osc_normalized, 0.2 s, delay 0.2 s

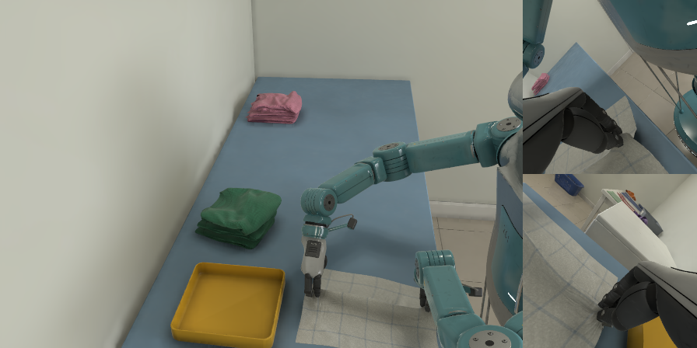R 573 -62 42, 0 2 -100, 28 96 2, 0, tips 15 37 124, 21 47 125, 5 46 125. L 317 5 62, 0 0 -100, 21 98 0, 0, tips 15 -38 125, 21 -49 125, 4 -49 126. Base. Camera 660 904 966, 3 -86 -52, -100 -1 -4

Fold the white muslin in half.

[0.001, 0.001, 0.038, 0.000, 0.000, 0.000, 1.00, 0.000, 0.000, 0.000, 0.000, 0.000, 0.000, 0.000, 0.000, 0.000, 0.000, 0.000, 0.000, 0.000, 0.000, 0.000, 1.00, 0.000, 0.000, 0.000, 0.000, 0.000, 0.000, 0.000, 0.000, 0.000, 0.000, 0.000, 0.000]
